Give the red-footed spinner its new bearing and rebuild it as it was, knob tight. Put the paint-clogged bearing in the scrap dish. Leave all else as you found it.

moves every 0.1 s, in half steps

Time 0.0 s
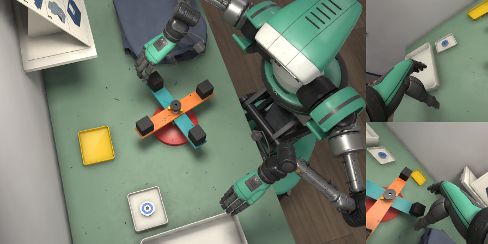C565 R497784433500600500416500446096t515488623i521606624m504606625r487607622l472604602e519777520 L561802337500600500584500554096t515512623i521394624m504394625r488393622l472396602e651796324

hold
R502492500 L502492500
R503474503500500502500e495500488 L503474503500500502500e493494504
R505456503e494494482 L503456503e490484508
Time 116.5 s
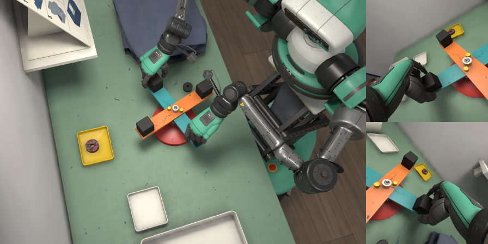C565 R493805435500600500420500441040t514509624i515584626m506544572r490540562l479540556e530759534 L530804387500600500581500559040t515491625i515416626m507456572r491461562l478460557e610773341

R500492502t501500500m500500503r500500502 L502494500r500501503l501501503
R500484500r500500502 L502488500
R502468500m500500501r500500502l500500502 L500480500r500499501l500500502
R502454500t500502500i500499500r500500502 L500472500r500499501l500500501
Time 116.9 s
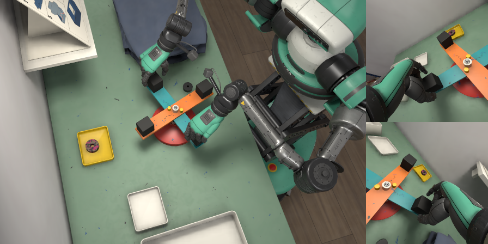C565 R493800436500600500419500441040t515509624i515584626m506544574r490540565l479539559e530758534 L530801387500600500581500559040t515491625i515416626m507457574r491460565l479461559e610772342

R517448508500490500500t500505500i500496500 L503458497r500499501
R537452517500476500500 L506446491
R563476528500460500500t500501500i500499500 L519462472r499500501
R582508536502446500500t500511499i501489499m500500498r500500499l500500499 L535490451e551496469
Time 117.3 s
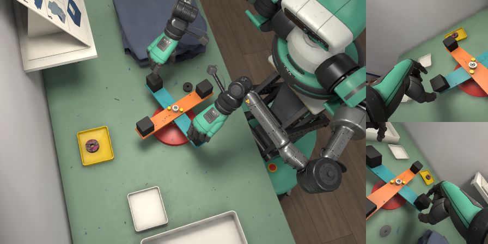C565 R503793440500600500434500425035t515513624i515581626m506544574r490540566l479539559e534758539 L533793382500600500581500559040t515491625i515416626m507457574r490460566l479461560e611769340

R580538534502440499500t500502500i500498500m499500500r499500500l500500501 L544512437
R569556529500440498500t501512498i501487498m500500499r500500499l500500499 L546522431
R552574523500438498500t499496500i499504500m500500501r500500501l500500501 L544528430
R543584519500438498500 L543528432
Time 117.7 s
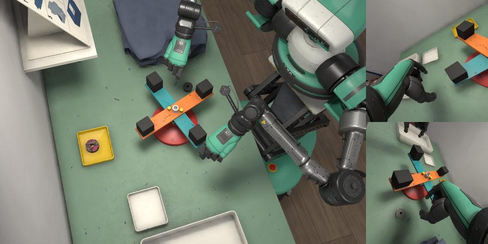C565 R516806445499600501474501403025t515519624i516574625m506543574r490540566l479539559e543765549 L543798368500600500581500559040t515491625i515416626m507457574r490460566l479461560e627771333

R535590517500438498500t499493501 L543526434
R533594516499440498500 L543526434
R526580512498450500500 L536522447e566500489
R518560509500462500500 L525514463
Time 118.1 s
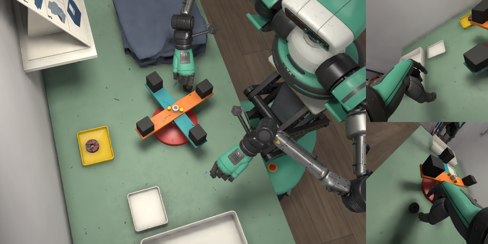C565 R523824448500600500513500401032t515514624i515579625m506544574r490540566l479539560e544768551 L551803355500600501581500559040t515491625i515416626m507457574r490460566l479461560e643773329

R511536505500476500500 L513508479
R507520504500486500500 L507506489
L503502495
R500502500
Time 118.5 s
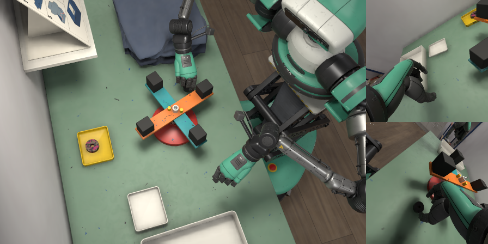C565 R524828449500600500522500403032t515514624i515579625m506544574r490540567l479539560e543768550 L552804353500600501581500559040t515491625i515416626m507457574r490460566l479461560e647773329

hold
hold
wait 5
R500520502
R499540504
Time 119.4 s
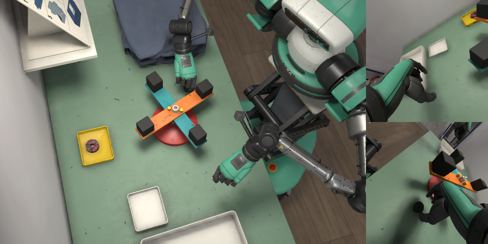C565 R524829449500600500522500403032t515514624i515579625m506544574r490540567l479539560e543768550 L552804353500600501581500559040t515491625i515416626m507457574r490460566l479461560e647773329

R497546503
R500540502t500504500i500497500
R502526500t500509500i500492500
R500512500t500513500i500488500
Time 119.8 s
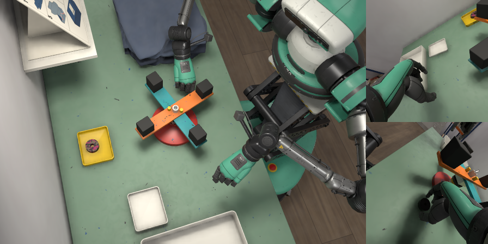C565 R524838449500600500522500403027t515518624i515576625m506544574r490540567l479539560e542769549 L552804353500600501581500559040t515491625i515416626m507457574r490460566l479461560e647773329

Rt500512500i500488500
Rt500511500i500489500
Rt501503499i501495499r500500499l500500499
Rt501508497i502490497m500500497r500500497l501500498
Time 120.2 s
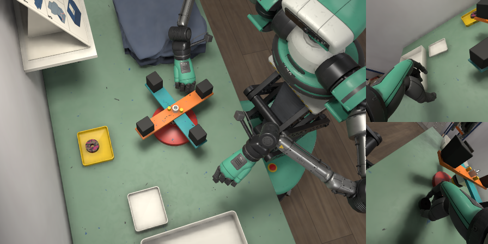C565 R524838449500600500522500403018t515524625i514570626m506543574r490540566l479539560e542769549 L552804353500600501581500559040t515491625i515416626m507457574r490460566l479461560e647773329

R500498500t502513495i503486495l501500497
R500474500t501514496i502487496m500500497r500500497
R500446500498498500500t501516496i502486496m500500497r500500497l501500497
R498426493500490500500t501516497m500500497r500500497
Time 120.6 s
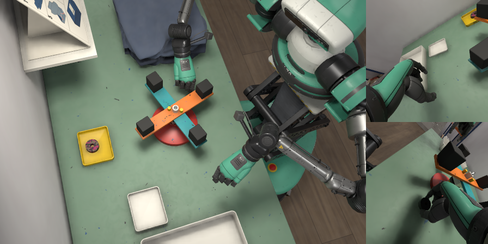C565 R524833449500600500523500403018t515524624i516569625m506544570r490540563l479539557e543769550 L552804353500600501581500559040t515491625i515416626m507457574r490460566l479461560e647773329

R497414487500480500500m500500497r500500497l500500498
R494404482500470500500m500500497r500500497l500500498
R491396477500464498500
R489394469500462498500m500500497r500501497l500501498
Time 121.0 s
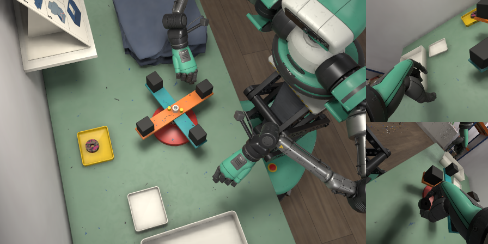C565 R522813446500600500542500409017t515524624i516569625m506544567r490540559l479539554e538766545 L552804353500600500581500559040t515491625i515416626m507457574r490460566l479461560e647773329

R485398459500460500500e447466430
R479414441500456500500e442462410
R474434422500456500500m500501498r499501499l500501499e440466389
R469464406502458500500e445474369
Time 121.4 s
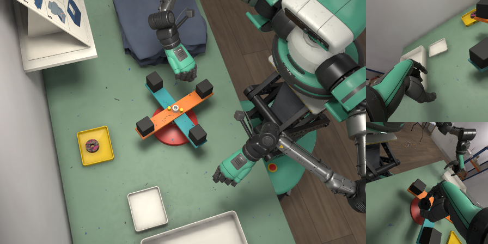C565 R518794434500600500568500427018t515524624i516569625m506544564r490541557l479540552e526759526 L552804353500600500581500559040t515491625i515416626m507457574r490460566l479461560e647773329

R465486399500460500500e457480362
R463504396500462500500r500501499l500501499
R464516401500464500500
R474522420500470502500
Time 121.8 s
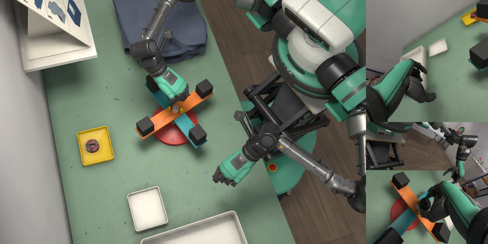C565 R510793412501600500586499449018t515524624i516569625m506545563r490542556l478541551e519757496 L552804353500600500581500559040t515491625i515416626m507457574r490460566l479461560e647773329

R483526444500480502500
R489518470500490502500
R493510486500494502500
R497504495
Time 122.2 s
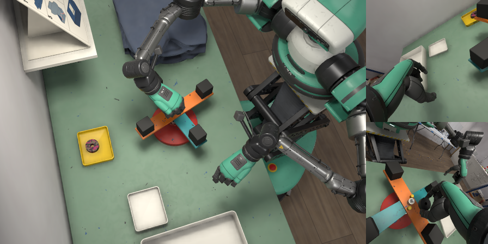C565 R507797404501600500591500459018t515524624i516569625m506545563r490542556l478542551e520758483 L552804353500600500581500559040t515491625i515416626m507457574r490460566l479461560e647773329

hold
hold
hold
hold
R508502516
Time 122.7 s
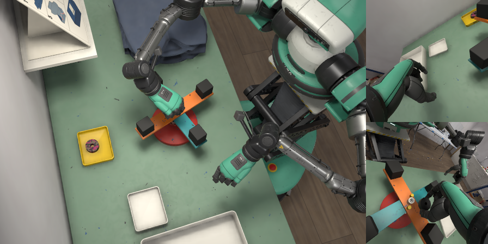C565 R508798404500600500591500459018t515524624i516569625m506545563r490542556l478542551e520758483 L552804353500600501581500559040t515491625i515416626m507457574r490460566l479461560e647773329

R515506530
R518506535e496498549
R517506533
R512506519
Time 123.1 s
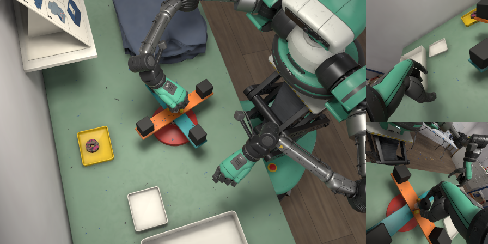C565 R511799411500600500591500459018t515524624i516569625m506545563r490542556l478542551e519758492 L552804353500600501581500559040t515491625i515416626m507457574r490460566l479461560e647773329

R504508507500500500500
R500506500
R500506498
R502504499
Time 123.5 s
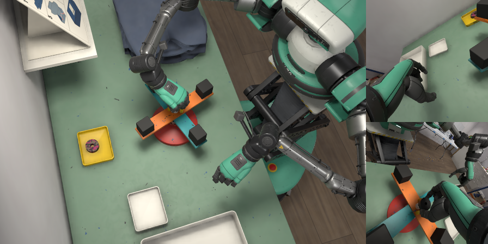C565 R511801411500600500591500459018t515524624i516569625m506545563r490542556l478542551e519759493 L552804353500600501581499559040t515491625i515416626m507457574r490460566l479461560e647773329

R502504499
R500508500
R500512500
R500508500
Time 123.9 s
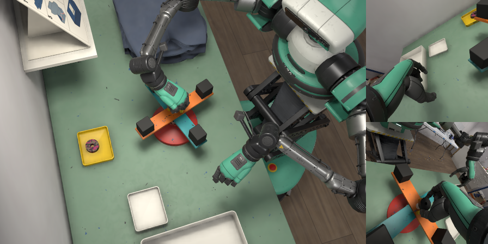C565 R511802411500600500591500459018t515524624i516569625m506545563r490542556l478542551e519760493 L552804353500600500581500559040t515491625i515416626m507457574r490460566l479461560e647773329

hold
hold
R500506500500516500500
R500506500500536500500
R500506500500564500500e504494567
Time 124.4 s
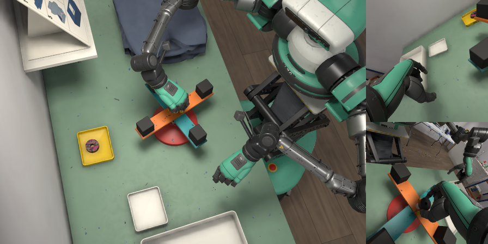C565 R511802411500600500586500448018t515524624i516568625m506545563r490542556l478542551e519760497 L552804353500600501581500559040t515491625i515416626m507457574r490460566l479461560e647773329

R500506500500590500500t503516496i501486497r500501500
R500506500500604498500
R502506500499608498500e520480581
R502506500498598500500
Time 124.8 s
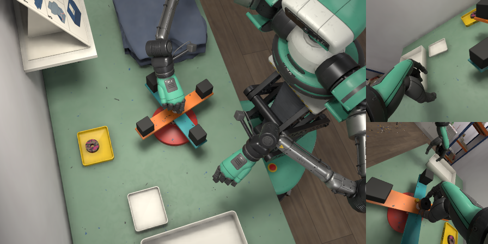C565 R511802411500600500531501405018t515524624i515568625m506545563r490543556l478542551e521757513 L552804353500600501581500559040t515491625i515416626m507457574r490460566l479461560e647773329

R502506499498582500500t502512498i501490498
R503504497498550500500t501504499i500496499
R503504497t501500500i500501500
R502504490t501499500i500502500
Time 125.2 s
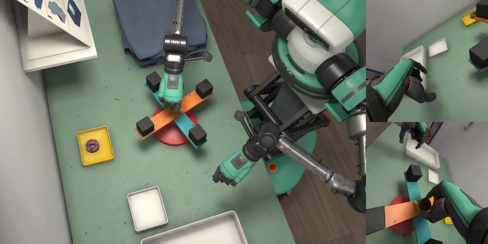C565 R511802410500600499493499400020t514522624i515569625m506545563r490543556l478542551e523754518 L552804353500600500581500559040t515491625i515416626m507457574r490460566l479461560e647773329

R504504484t501499500i500503500
R511502478500496500500t501500500i500503500e495492478
R521502472500492500500t502500500i500506500m500500502r500499501l500499501e494490472
R524504469500490500500t503502500i500506500m500499506r500500503e493496469
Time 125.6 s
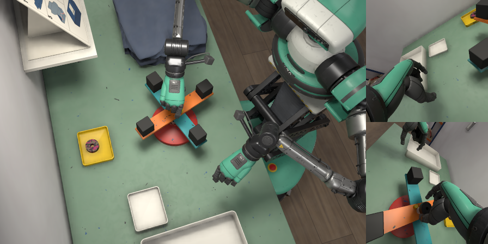C565 R513803407500600500496500400034t513510625i515573625m506545563r490543556l478541551e523752514 L552804353500600500581500559040t515491625i515416626m507457574r490460566l479461560e647773329

R519504465500488500500t504506499i500505500m500500506r500499504l501498505e493496469
R507504463500488500500t502510499m500500506r500499503l501499504
R494502464498488500500t499511499m500500505r500497504l501498504
R480502472498488500500t496510499m500499504r500498504l500500504
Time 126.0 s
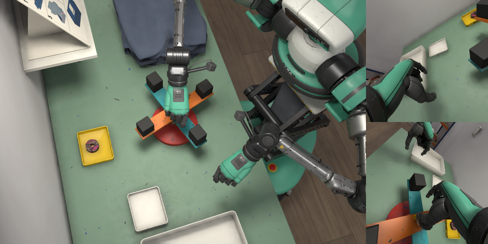C565 R516803400500600500504500400033t521513624i515578625m506544571r490541561l479539556e521752507 L552804353500600500581500559040t515491625i515416626m507457574r490460566l479461560e647773329

R467502484498490501500t493507500m500500503
R463502501500488502500t491502500r500500502l500500503
R467502519500488500500t490497501m500500501r500500502
R478502532500488500500t491492501
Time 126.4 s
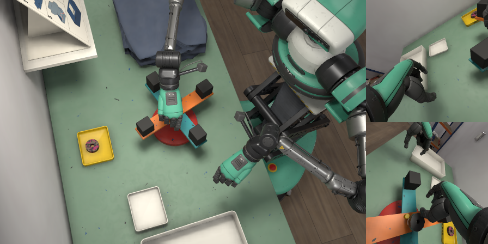C565 R510803399500600500512500401018t515527623i515578625m506544574r490540565l478539560e520754505 L552804353500600501581500559040t515491625i515416626m507457574r490460566l479461560e647773329

R493500537500488500500t495488501
R508500535500488500500t499486501
R520500529500488500500t503487501
R528498519500490498500t507490501
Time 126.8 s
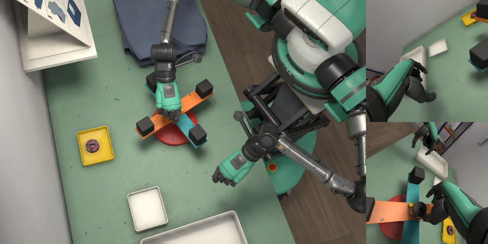C565 R510803405499600500520500402031t505515623i515578625m506544574r490540565l478539560e521756510 L552804353500600501581499559040t515491625i515416626m507457574r490460566l479461560e647773329

R533498510500490498500t510494501
R535500500500488500500t512499501
R535500492500488500500t511505501e499494494
R528502480500490500500t508509501
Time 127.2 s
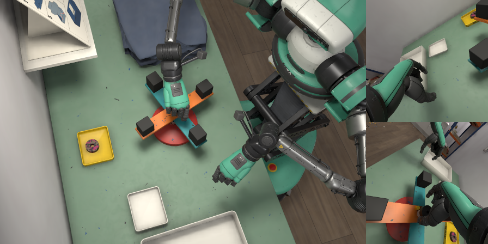C565 R516803406500600500528500404042t515504624i515578625m506544574r490540565l478539560e521756511 L552804353500600500581500559040t515491625i515416626m507457574r490460566l479461560e647773329

R519502472500490500500t505512500
R506502466500488500500t501513500
R492502467500488500500t497512500
R475500477498488500500t494509500
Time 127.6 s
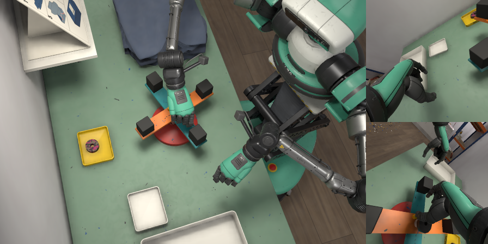C565 R518804400500600500536500407029t525516624i515578625m506544574r490540565l478539560e520756504 L553804353500600500581500559040t515491625i515416626m507457574r490460566l479461560e647773329

R464500489498490500500t491505500
R463502508500490500500t489499500
R470502524500488500500t489493500
R482502533500488500500t492488500
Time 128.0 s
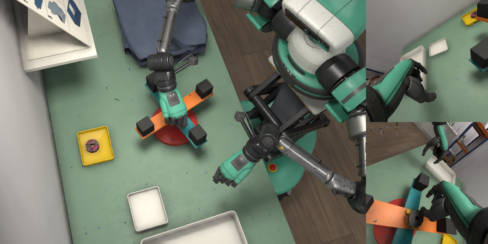C565 R512803400500600500543500410016t514530623i515578625m506544574r490540565l478539560e519758502 L552804353500600501581500559040t515491625i515416626m507457574r490460566l479461560e647773329

R495500538500488500500t497484501
R510500535500488500500t501484501e504496526
R522498528500488498500t506487501
R530498520500490498500t510492501
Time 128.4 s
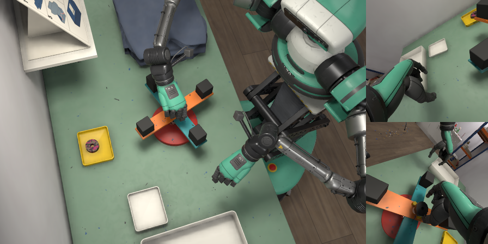C565 R513803406500600500550500414035t505511623i515578625m506544574r490540565l478539560e520758506 L552804353500600501581500559040t515491625i515416626m507457574r490460566l479461560e647773329

R533500510500490500500t512498501
R533502500500490500500t511504501
R533502490500488500500t508508501
R526502477500488500500t505511501
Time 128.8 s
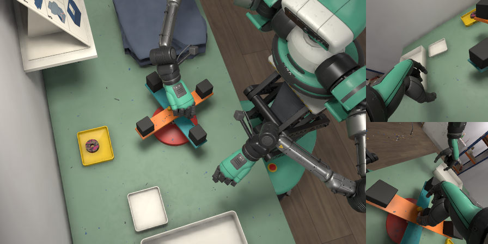C565 R519804407500600499557500418042t518504624i515578625m506544574r490540565l478539560e520759506 L552804353500600500581500559040t515491625i515416626m507457574r490460566l479461560e647773329

R516502469500488500500t501513501
R500502467500488500500t497513500
R485502470500488500500t493511500
R470502480500488500500
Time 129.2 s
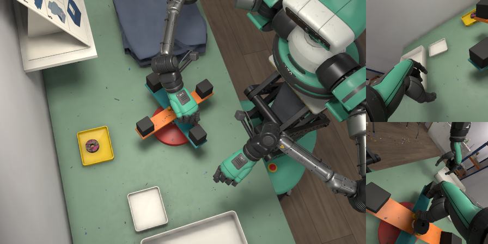C565 R521804401500600500564500423025t526521624i515578625m506544574r490540565l478539560e519759499 L553804353500600500581500559040t515491625i515416626m507457574r490460566l479461560e647773329

R462502495500488500500t489499500
R464502514500488500500t488494500
R473500528500488500500t490489500e500500508
R485500536500490500500t495485501e500498516
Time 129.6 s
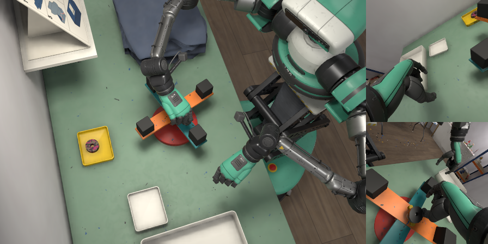C565 R514804402500600500570500429019t510527623i515578625m506544574r490540565l478539560e519760496 L552805353500600501581499559040t515491625i515416626m507457574r490460566l479461560e647773329

R498498534500490500500t501485501e501500521
R503498523t506487501
Rt510492501
R503500503500500498500t511497501
